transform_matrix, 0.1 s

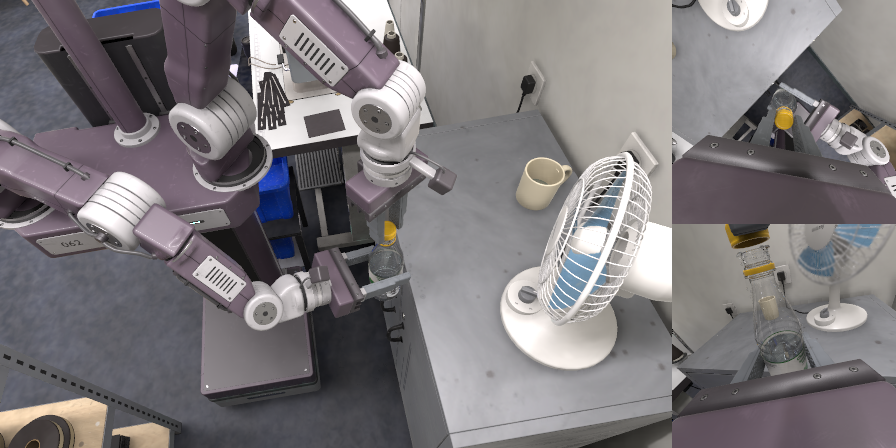R 248 451 119, -26 93 -26, 96 27 0, 58. L 252 435 259, 0 0 -100, 53 -85 0, 30. Camera 625 354 855, -55 0 -83, 14 99 -9
right matrix: -0.068 0.962 -0.263 0.248 0.255 0.272 0.928 0.451 0.965 -0.004 -0.264 0.119; gripper: 0.058
left matrix: 0.846 0.534 -0.001 0.252 0.534 -0.846 -0.004 0.435 -0.003 0.003 -1.000 0.259; gripper: 0.030

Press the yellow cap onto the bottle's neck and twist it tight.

right matrix: -0.069 0.962 -0.263 0.248 0.255 0.272 0.928 0.451 0.965 -0.003 -0.264 0.120; gripper: 0.052
left matrix: 0.845 0.534 -0.001 0.251 0.534 -0.845 -0.004 0.435 -0.003 0.003 -1.000 0.253; gripper: 0.021
